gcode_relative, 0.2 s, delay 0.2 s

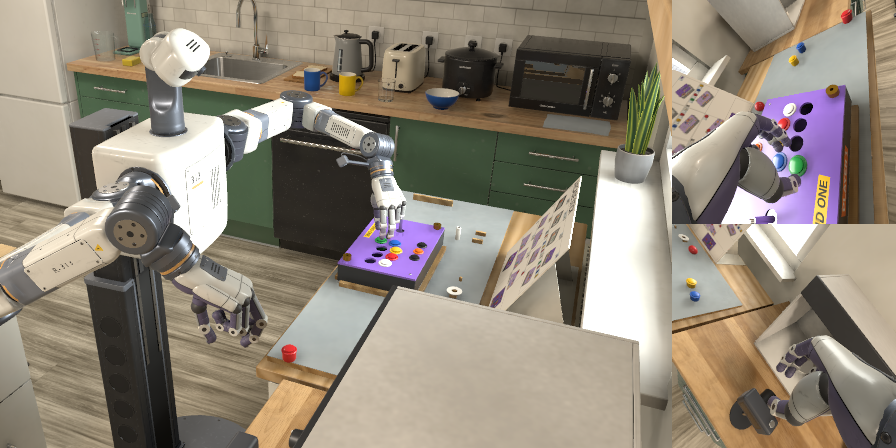R 421 -480 317, 0 0 -100, 94 35 0, 35, tips 15 22 124, 23 72 126, 6 72 125, -10 41 66, -21 39 60. L 462 319 111, 2 -3 -100, -55 84 -3, 40, tips 15 -20 124, 24 -74 125, 6 -74 125, -10 -40 62, -22 -40 57. Camera 795 -1181 897, -26 85 -45, 95 30 2

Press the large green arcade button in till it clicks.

T1 G91 G1 X0.0 Y0.0 Z0.0 A0.0 B0.0 C0.0 S35.2
T2 G91 G1 X3.6 Y-5.7 Z-13.2 A-1.1 B-0.9 C0.1 S39.6
T2 M100 (ring) 0.1 0.5 1.4
